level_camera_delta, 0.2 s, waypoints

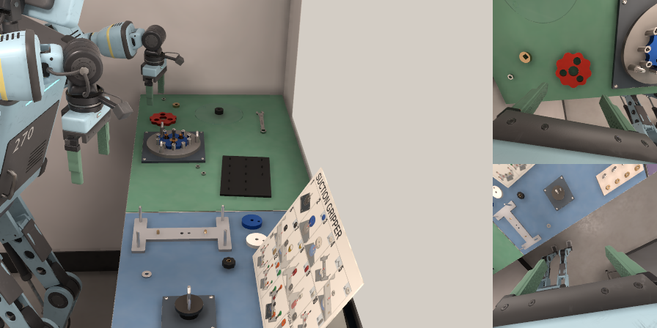R -275 656 1130, 0 100 0, -23 0 -97, 110. L -272 951 2112, 0 100 0, -23 1 -97, 98. Base. Camera 1047, 2 50 87, 100 -4 0

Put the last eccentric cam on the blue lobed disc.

R501501499500500500500 L501500499500500500500 B486520500
